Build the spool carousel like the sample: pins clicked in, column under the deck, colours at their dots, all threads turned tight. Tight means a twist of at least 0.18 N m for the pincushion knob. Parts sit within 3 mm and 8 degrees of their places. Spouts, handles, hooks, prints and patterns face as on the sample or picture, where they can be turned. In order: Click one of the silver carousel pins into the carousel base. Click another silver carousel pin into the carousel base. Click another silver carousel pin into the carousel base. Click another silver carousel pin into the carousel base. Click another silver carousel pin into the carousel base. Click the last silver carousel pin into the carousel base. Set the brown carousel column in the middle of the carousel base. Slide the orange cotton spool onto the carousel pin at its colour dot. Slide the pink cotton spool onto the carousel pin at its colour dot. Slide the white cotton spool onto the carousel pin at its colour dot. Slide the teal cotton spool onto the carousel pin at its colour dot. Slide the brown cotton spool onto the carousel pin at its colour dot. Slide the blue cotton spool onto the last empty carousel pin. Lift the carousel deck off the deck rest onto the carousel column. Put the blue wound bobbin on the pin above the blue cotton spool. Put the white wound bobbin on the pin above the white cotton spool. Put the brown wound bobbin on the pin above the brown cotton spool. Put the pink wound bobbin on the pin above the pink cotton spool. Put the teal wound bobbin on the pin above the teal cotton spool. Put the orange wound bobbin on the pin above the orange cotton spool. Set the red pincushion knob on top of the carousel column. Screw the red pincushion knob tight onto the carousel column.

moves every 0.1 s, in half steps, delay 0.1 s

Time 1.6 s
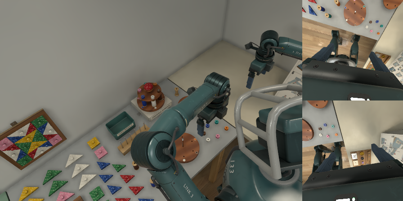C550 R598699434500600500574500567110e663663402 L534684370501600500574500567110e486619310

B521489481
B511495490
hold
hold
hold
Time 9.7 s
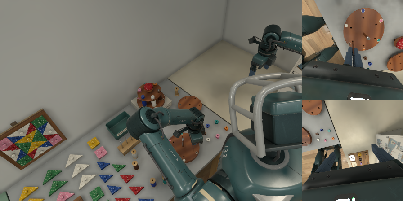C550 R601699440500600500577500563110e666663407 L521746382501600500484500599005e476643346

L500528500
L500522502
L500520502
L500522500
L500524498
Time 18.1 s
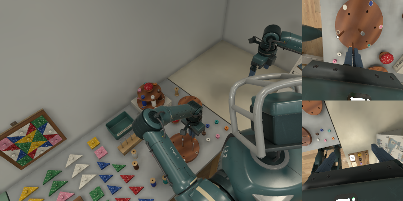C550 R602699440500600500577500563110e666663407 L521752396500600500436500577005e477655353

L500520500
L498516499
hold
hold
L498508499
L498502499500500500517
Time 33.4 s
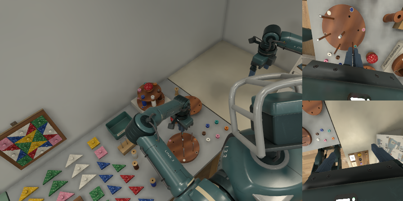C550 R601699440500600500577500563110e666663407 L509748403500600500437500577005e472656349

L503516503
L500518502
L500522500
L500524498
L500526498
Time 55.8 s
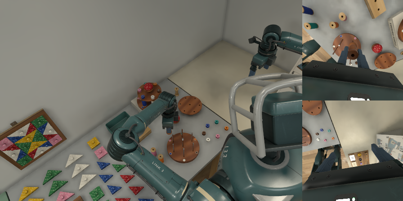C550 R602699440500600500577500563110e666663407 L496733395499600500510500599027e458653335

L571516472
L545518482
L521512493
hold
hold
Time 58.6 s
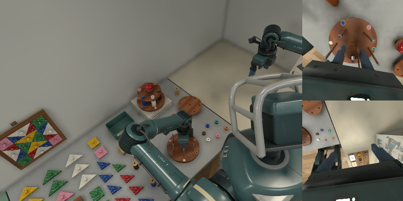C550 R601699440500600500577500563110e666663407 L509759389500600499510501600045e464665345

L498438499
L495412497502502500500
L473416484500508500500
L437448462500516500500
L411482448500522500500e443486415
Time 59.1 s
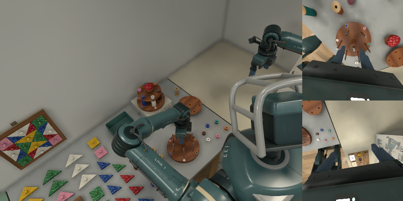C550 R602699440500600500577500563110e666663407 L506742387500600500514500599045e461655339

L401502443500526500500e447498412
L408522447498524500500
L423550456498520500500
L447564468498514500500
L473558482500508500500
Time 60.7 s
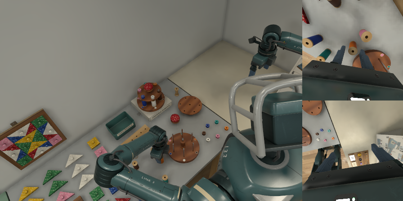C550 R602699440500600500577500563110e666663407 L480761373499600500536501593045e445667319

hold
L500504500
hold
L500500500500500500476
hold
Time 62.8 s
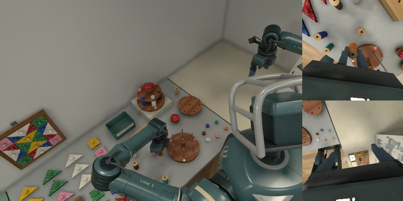C550 R601699440500600500577500563110e666663407 L482744374499600500536500593025e446660316

L577450551e542468566
L587474558e549482580
L591492559
L591504559
L586510554
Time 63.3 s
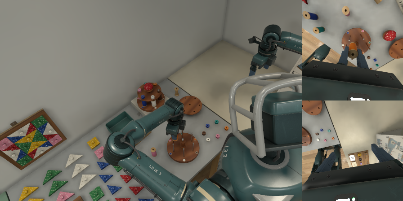C550 R602699440500600500577500563110e666663407 L503732387500600499535501594025e457653333

L566514541
L542518526
L518512514
hold
L500500500
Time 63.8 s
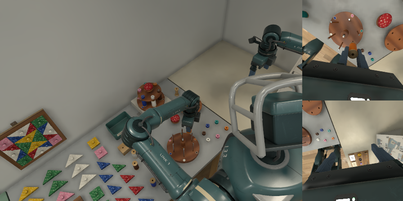C550 R601699440500600500577500563110e666663407 L518735396500600500535500594025e468656346

hold
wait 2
L512506497
L522510497
L520514497
L512516499
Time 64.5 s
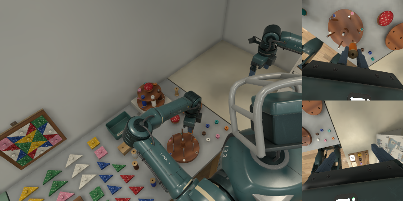C550 R601699440500600500577500563110e666663407 L520737396500600500535500594025e469657347

L504524499e506506507
L502534500e504512507
L500550500e505524511
L500564500e506536515
L500568500e505534513
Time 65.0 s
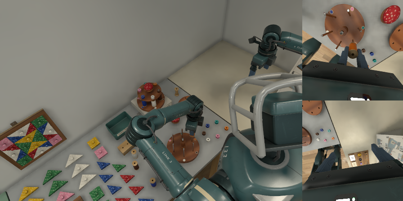C550 R602699440500600500577500563110e666663407 L522745396500600500535500594025e470660350

L500564498
L501550498
L500532500
L500514500
L500504500
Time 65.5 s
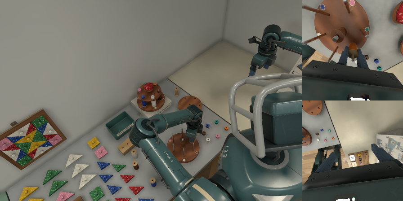C550 R601699440500600500577500563110e666663407 L522759396500600500535500594025e472668353

hold
hold
L500502500500500500518
hold
hold
hold
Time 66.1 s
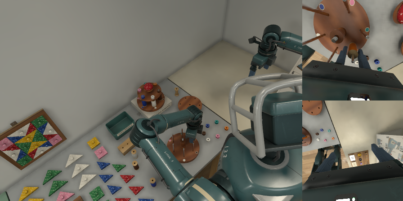C550 R601699440500600500577500563110e666663407 L522760396500600500535500594037e472669353

hold
hold
L500488500
L498468500
L498442500
L498418500
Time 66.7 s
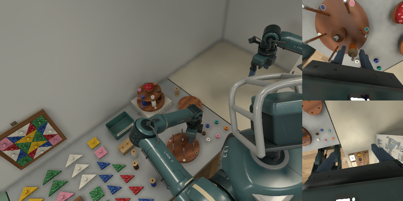C550 R601699440500600500577500563110e666663407 L522757396500600500535500594043e472667352

L478420493
L440446484
L411474475
L398490472
L398498472e446496435
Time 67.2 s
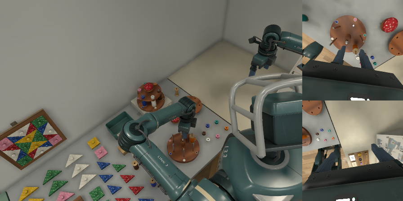C550 R601699440500600500577500563110e666663407 L511741393500600500535500594043e463658342

L398500472e453498436
L398506472e457504437
L400514472498502500500
L409530474
L420552479
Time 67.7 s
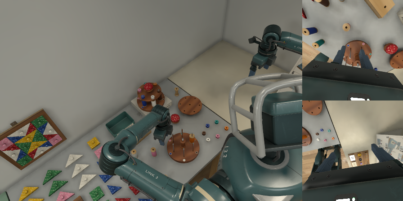C550 R601699440500600500577500563110e666663407 L484742386500600500535500593043e450659325

L445560485
L471552491500500500500
L491534496
hold
hold
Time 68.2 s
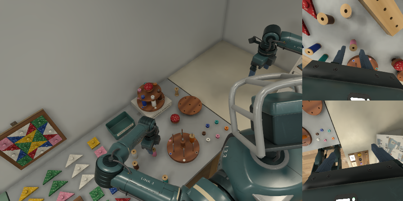C550 R601699440500600500577500563110e666663407 L471754382501600500536500593043e445667320

L500500502
hold
L500506502
L500516502
L500530502500500502500
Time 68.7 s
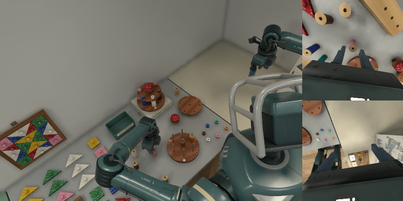C550 R602699440500600500577500563110e666663407 L471755383501600500536500593043e446667320

L502540500
L502538500e503516512
L500528500e502510508
L500516500e501506504
Le500502500
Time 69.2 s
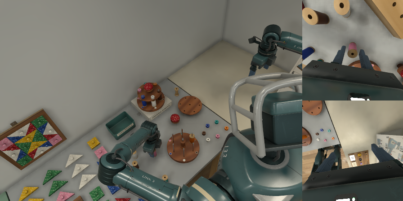C550 R601699440500600500577500563110e666663407 L471764383500600500536500593043e446671323

hold
hold
L500500500500498500478
hold
L500500500500500500500
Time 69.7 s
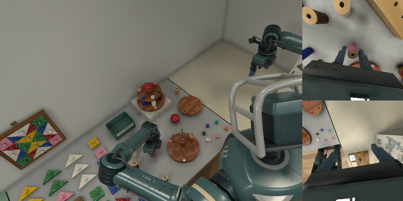C550 R602699440500600500577500563110e666663407 L471764383500600500535500594034e446671323

hold
hold
hold
L500500500500500500494
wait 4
L500480500
L500456502
L500428502
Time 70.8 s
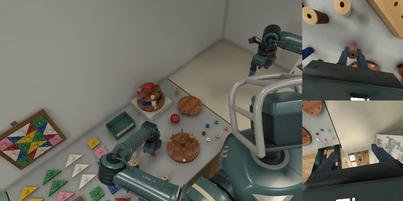C550 R601699440500600500577500563110e666663407 L471763383500600500535500594025e446671323

L503410503
L510400508e507444488
L522402515
L544420528
L562442540
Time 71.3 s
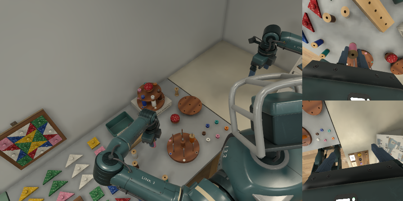C550 R601699440500600500577500563110e666663407 L474740384500600500535500594025e447659319

L576472549
L579498550
L559516539
L535520524
L515514511
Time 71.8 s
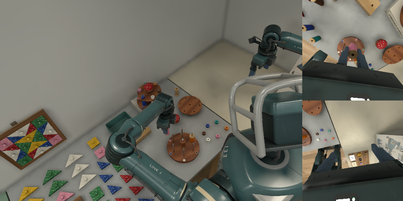C550 R602699440500600500577500563110e666663407 L490733395499600500536501593025e456656334

L505506503
hold
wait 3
L500500498
hold
hold
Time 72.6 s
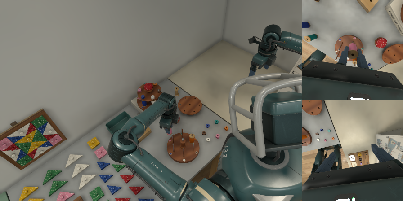C550 R602699440500600500577500563110e666663407 L493736396500600500535500593025e457657335

hold
L513504501
L525508500e511496512
L522512498e509498510
L512514499e504504507
L504526501e502512508
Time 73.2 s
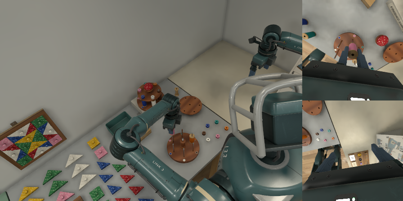C550 R602699440500600500577500563110e666663407 L497737396500600500535500594025e459657337

L500538502e500518508
L500552500e501524510
L502562500
L502568500
L500564500
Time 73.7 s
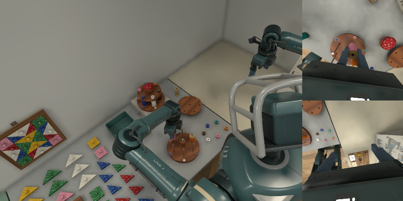C550 R601699440500600500577500563110e666663407 L498750396500600500535500594025e459663340

L500548500
L500530500
L500514500
hold
hold
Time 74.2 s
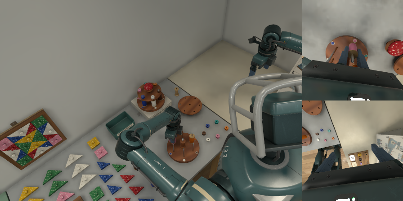C550 R602699440500600500577500563110e666663407 L497759397500600500535500594025e460669342

L500500500500500500518
hold
hold
hold
L502496500
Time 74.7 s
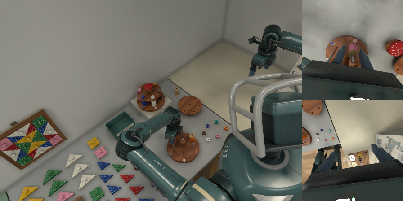C550 R601699440500600500577500563110e666663407 L497759397500600500535500594043e460669342

L500480500
L500458500
L498428500
L491412498500502500500
L458430488500512498500
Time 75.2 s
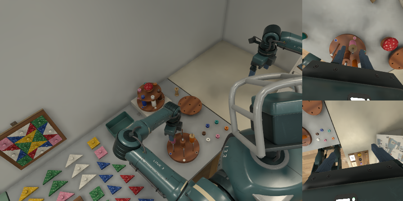C550 R601699440500600500577500563110e666663407 L497748397500600500536500593043e459664340

L421462475500524498500e462480441
L401486467500528500500
L399494468498530500500
L397498468498530500500
L397502468498530500500
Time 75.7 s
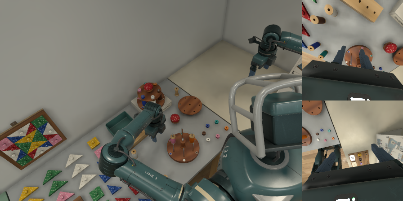C550 R602699440500600500577500563110e666663407 L476740390501600500555500583043e450660326

L397510466498530500500
L401522469498530500500
L413542473500526500500
L431556478500522500500e489528480
L459556486500514500500
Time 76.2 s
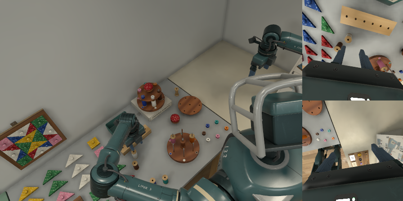C550 R601699440500600500577500563110e666663407 L450747382501600500575499567043e443666312

L482544494
L496526499
hold
hold
hold
hold
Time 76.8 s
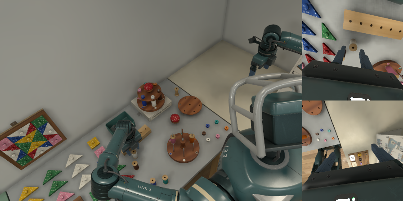C550 R601699440500600500577500563110e666663407 L447754381501600500577499563043e442671312

hold
L502498501
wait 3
L500512500
L500526500
L498538500500502502500
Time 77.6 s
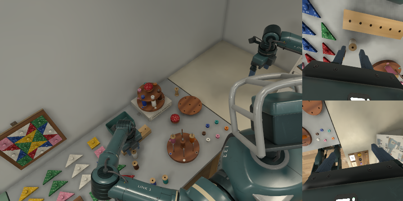C550 R602699440500600500577500563110e666663407 L447755381501600500577499563043e442671312

L498542500
L500534500
L500524500
hold
L500504500
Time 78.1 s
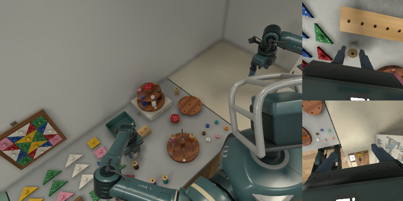C550 R601699440500600500577500563110e666663407 L447764381500600500578500563043e442676314

hold
L500500500500500500478
hold
hold
hold
hold
